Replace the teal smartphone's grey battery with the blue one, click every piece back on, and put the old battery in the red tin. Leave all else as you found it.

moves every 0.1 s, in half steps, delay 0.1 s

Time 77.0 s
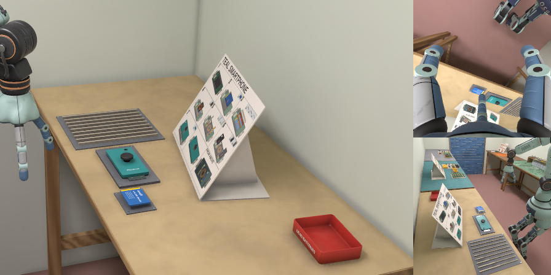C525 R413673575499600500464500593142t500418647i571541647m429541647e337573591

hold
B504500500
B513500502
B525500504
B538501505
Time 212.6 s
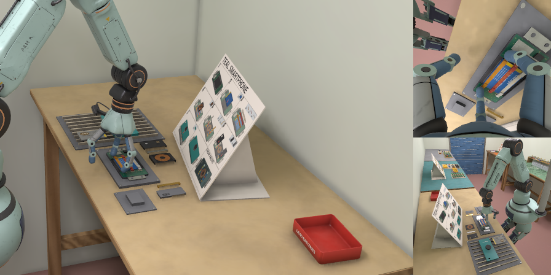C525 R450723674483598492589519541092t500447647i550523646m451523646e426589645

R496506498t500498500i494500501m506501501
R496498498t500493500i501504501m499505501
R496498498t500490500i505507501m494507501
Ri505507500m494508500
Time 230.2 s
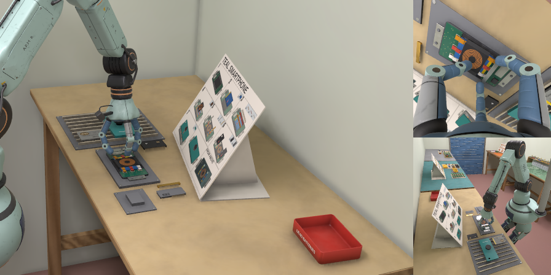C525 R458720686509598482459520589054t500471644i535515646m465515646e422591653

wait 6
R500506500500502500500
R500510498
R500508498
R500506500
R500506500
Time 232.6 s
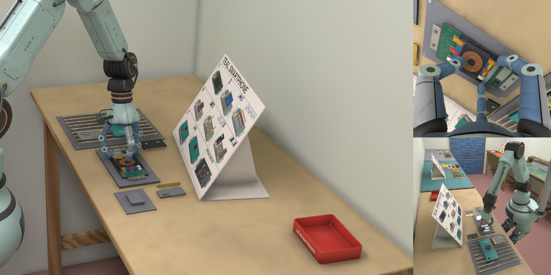C525 R458723686508598481460520589069t500457646i538519646m463520646e423593654

Ri501503500m498502500
Ri500501500m500500501
R500500500m501499500
R500492500
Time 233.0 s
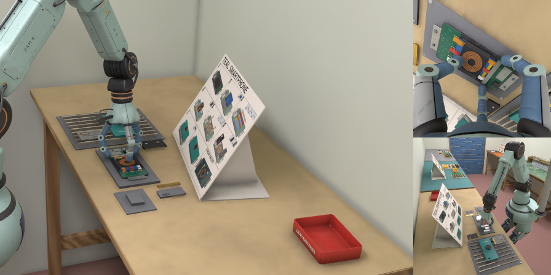C525 R458723686508598481460521589076t500455646i540523646m460524647e423593654

R502486500i499500500
R518486505
R536488511i499499500
R544496513
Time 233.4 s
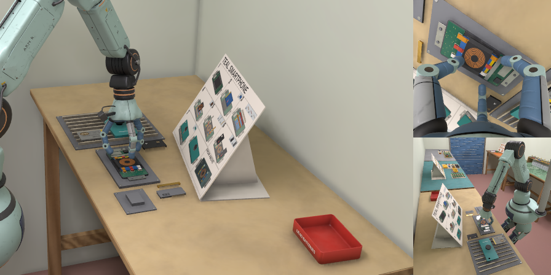C525 R462720687508598481460521589075t500455646i539523646m461523647e424592653

R542502513
R526508509
R508510502
R500512500
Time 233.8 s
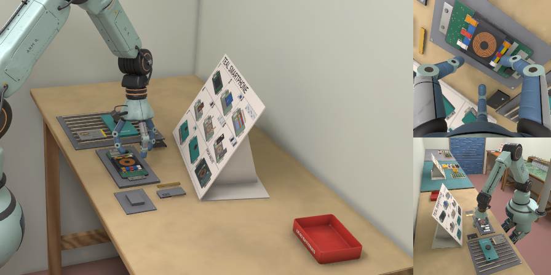C525 R468721689508598481460521589075t500455646i539523646m461523647e427595655

R500512500
R500512500
R500516498i500501501
hold
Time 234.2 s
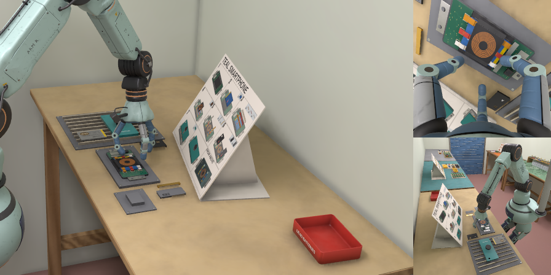C525 R467722689507598481460520589074t500455646i539521645m461523647e427596656

R502512498
R502504498i501502503
R502494498i501503503
R502488498
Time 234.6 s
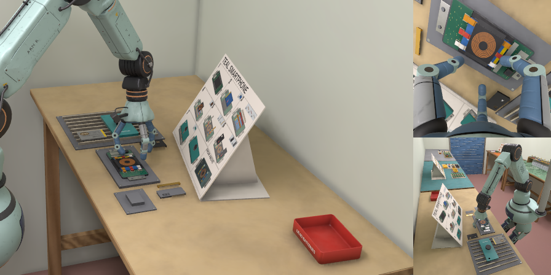C525 R468722689507598481460520589074t500455646i539523647m461523647e427596655

R500484500i501501501
R498488500i500499499
hold
hold
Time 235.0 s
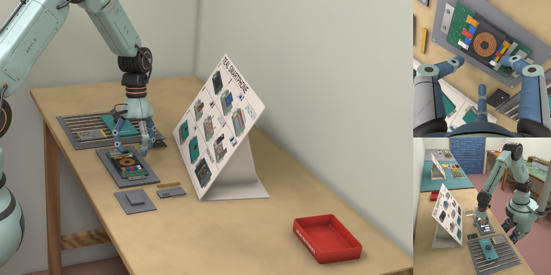C525 R467719688508598481460521589075t500455646i540523647m461523647e426594654

hold
R500492500
R502484498i499500500
R510478486
R521478471
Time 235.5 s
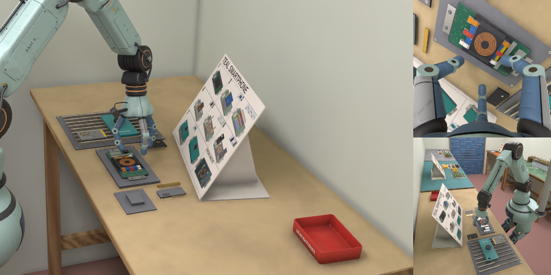C525 R468718688508598481460521589075t500455646i539523647m461523647e425594654

R538486447
R550496427
R558506418
R558512414
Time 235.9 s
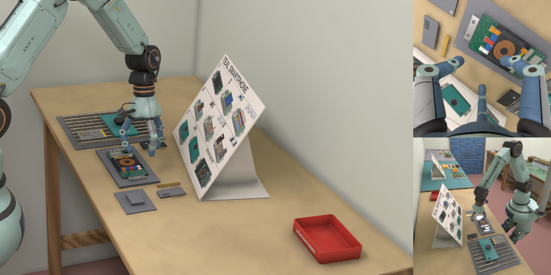C525 R475715678508598481460520589074t500455646i539523647m461523647e427591647

R556518416500498498500
R554520419
R546518437
R535518453
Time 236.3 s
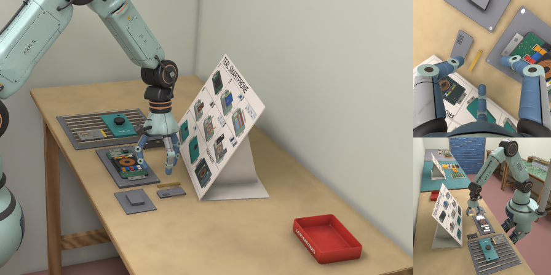C525 R487718659508598482459520589074t500455646i539523647m461523647e433592641

R519514471
R508510484
R504506496
R502502500
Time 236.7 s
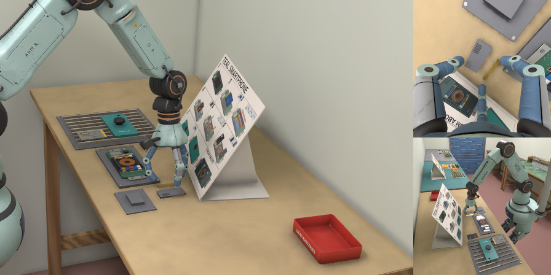C525 R492721652508598482459520589074t500455646i539523647m461523647e437594639

hold
hold
R502510500
R504520502
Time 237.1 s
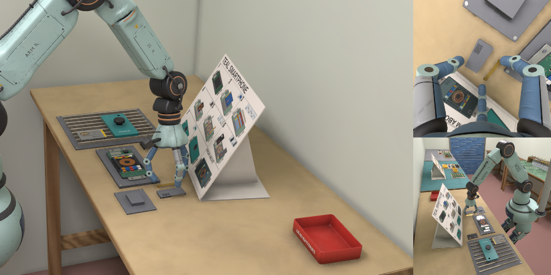C525 R493722652509598482459520589074t500455646i539523647m461523647e437594639

R504520500
R502512500t500506500i495497500m505497500
Rt500512500i490494500m510494500
R498502502t500512500i490494500m510494500
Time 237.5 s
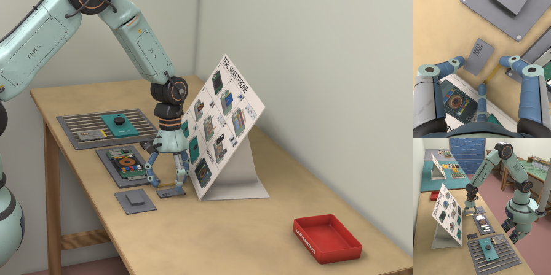C525 R493725652508598482459520589064t500461646i535521647m465521647e439596640

Rt500501500i499499500m502499500
R500500502t500500499i494498498m506498498
Rt500502499i490495497m511496497
R500500502t500507498i486493496m514494496
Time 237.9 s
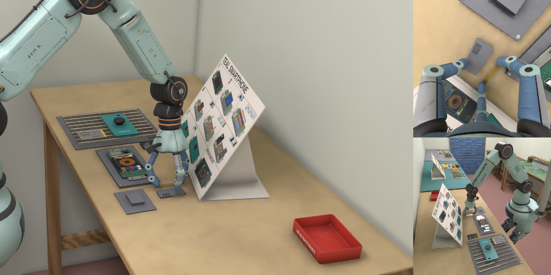C525 R493725652509598482459520589060t500464646i535518647m465518647e439596640

R498500502
R498500502
R500500502
hold
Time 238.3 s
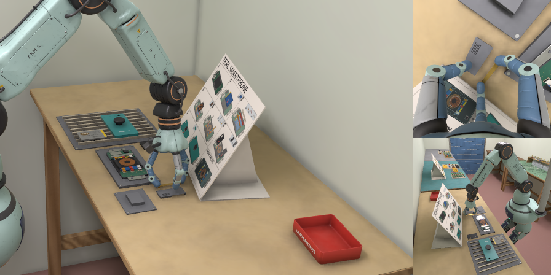C525 R493725653509598482459520589054t500471644i535514646m465516646e439596640

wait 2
R500492500
R498484500
R486474506
R472468513
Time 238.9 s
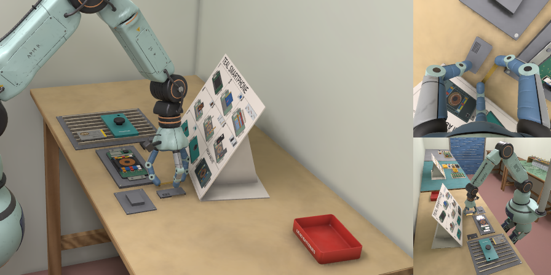C525 R492723653509598482459520589054t500471644i535514646m465516646e436594639

R453472523
R435480532
R427490536
R427498536
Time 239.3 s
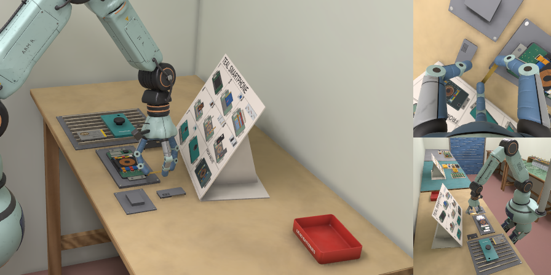C525 R483718658509598482459521589054t500471644i535514646m465516646e430590640

R439506530
R451510525
R470512515
R484510508
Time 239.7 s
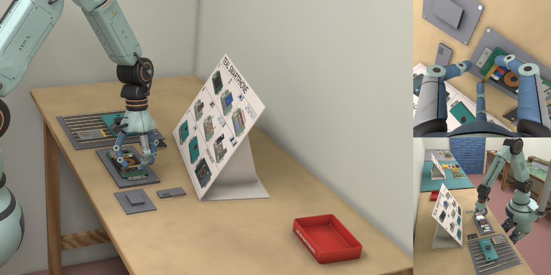C525 R469719665509598481459521589054t500471644i535514646m465516646e425588643

R494506502
hold
hold
hold
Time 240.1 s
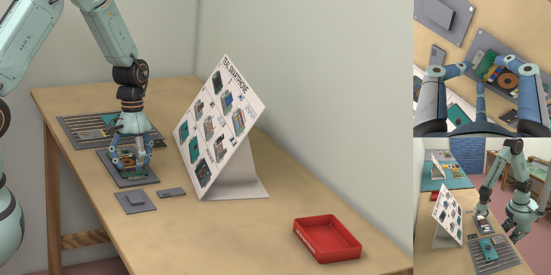C525 R467720665509598482459520589054t500471644i535514646m465516646e425588643

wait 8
R500506500500502502500
R500512500500504502500
R500512500
R498508500
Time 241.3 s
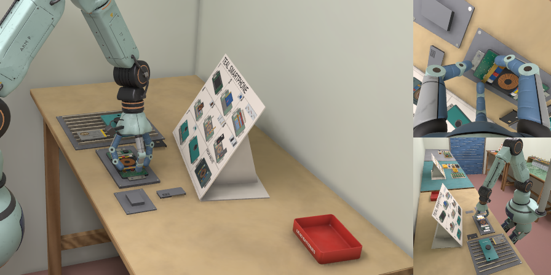C525 R467722665508598481461520590054t500471644i535514646m465516646e426589644

R498506500
R502504500
R502508500
R500512500
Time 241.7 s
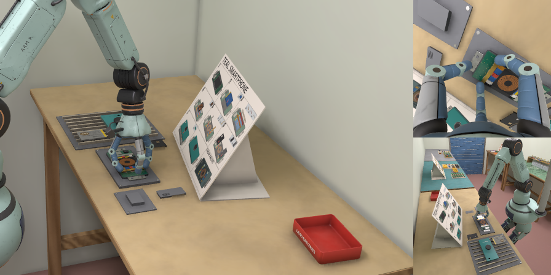C525 R467722665507598482461520590054t500471644i536514646m466515646e426589644

R500516498
R502518498
R502518498
R502516496i486499498m511497498
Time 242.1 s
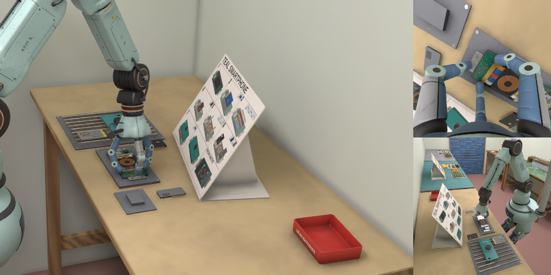C525 R467723666507598482461519590053t500471644i536512645m466513645e427590645

R502506496t500496501i489502499m507500499
R502500494t500489502i497506501m499504501
R502498494t500485502i503509501m494507501
Rt500488501i504509501m494508501
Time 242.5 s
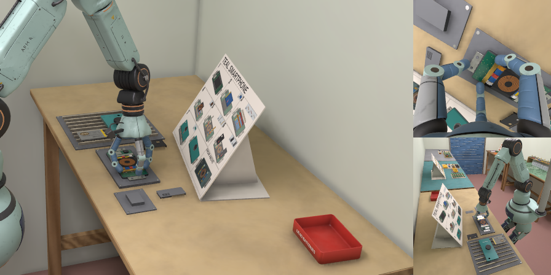C525 R467723665507598482460520590062t500461646i536516646m465517646e427589644

Ri505508501m495508501
Ri504507500m498504500
Rm500501500
hold
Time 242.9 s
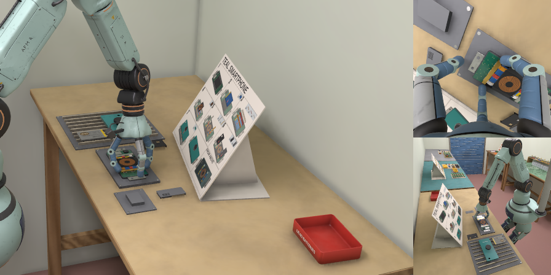C525 R467723665507598481461520590076t500455646i540524646m460523646e427590644

R500500500
R500492500
R504486500
R518486507i499498500
